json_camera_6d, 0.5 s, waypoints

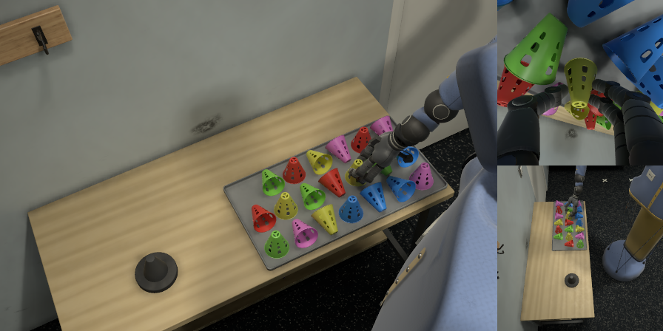R 342 2 1843, -42 39 82, -34 77 -54, 37, tips 0 -32 177, 15 30 179, -15 25 178. Base. Camera 1570, -8 -59 -80
{"arm": {"position": [0.342, 0.002, 1.843], "rotation": [0.841, 0.504, 0.196, -0.336, 0.771, -0.540], "gripper": 0.037, "thumb": [0.000, -0.032, 0.177], "index": [0.015, 0.030, 0.179], "middle": [-0.015, 0.025, 0.178]}, "base": [0.000, 0.000, 0.000]}

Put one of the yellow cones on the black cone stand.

{"arm": {"position": [0.341, -0.004, 1.835], "rotation": [0.845, 0.499, 0.193, -0.336, 0.775, -0.535], "gripper": 0.019, "thumb": [0.000, -0.021, 0.174], "index": [0.015, 0.023, 0.177], "middle": [-0.015, 0.020, 0.177]}, "base": [0.000, 0.000, 0.001]}
